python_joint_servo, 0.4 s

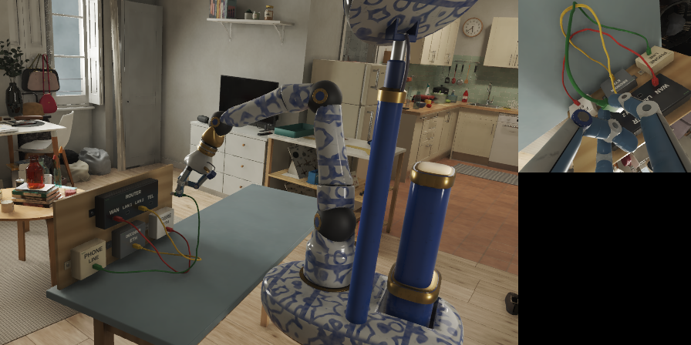R joints 50 15 52 108 2 42 -31, 546 22 255, 36 22 -91, 80 44 42, 22, tips 0 29 101, 11 8 147, -14 7 148. Torso joints 512. Base. Camera -215 1099 710, 41 -87 -27, -89 -44 8
arm.servo_j([0.866, 0.254, 0.905, 1.877, 0.043, 0.733, -0.546])
arm.gripper.move(0.022)
arm.move_thumb(0.000, 0.029, 0.101)
arm.move_index(0.011, 0.008, 0.147)
arm.move_middle(-0.014, 0.007, 0.148)
torso.move(0.512)
base.move(0.000, 0.000, 0.000)

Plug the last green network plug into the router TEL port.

arm.servo_j([0.554, 0.395, 0.591, 1.708, -0.255, 0.687, 0.038])
arm.gripper.move(0.007)
arm.move_thumb(0.000, 0.028, 0.102)
arm.move_index(-0.005, 0.007, 0.139)
arm.move_middle(0.003, 0.005, 0.141)
